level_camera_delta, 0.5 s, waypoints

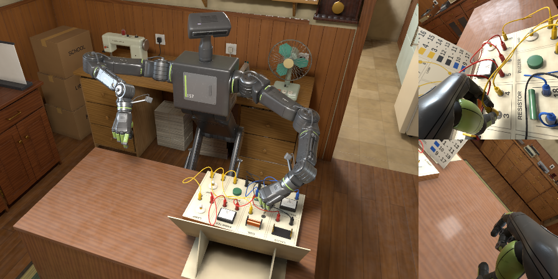R -331 857 1170, 0 100 0, -3 0 -100, 31, tips 16 15 108, 16 79 109, 6 44 74, -10 41 66, -21 39 60. L 231 958 916, -2 99 14, 98 -1 18, 0, tips 14 -37 124, 16 -58 126, 7 -45 63, -10 -43 56, -22 -42 51. Base. Camera 1827, 1 58 82, 100 -1 0

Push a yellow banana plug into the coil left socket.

R500500500500500500501t500500500i500500500m500500499l500500500 L498506499491500505501t503479492i504523490m500500500r500500500l501500500 B500500500
